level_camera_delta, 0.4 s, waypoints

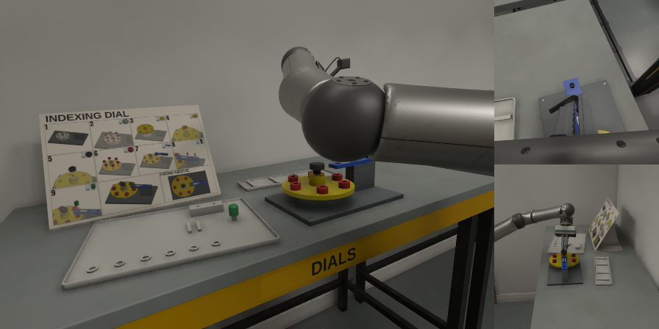R 268 84 715, 65 74 17, 26 0 -96, 4. Camera 260, -1 22 98, 100 6 0

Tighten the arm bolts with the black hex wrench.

R501500501500521500496
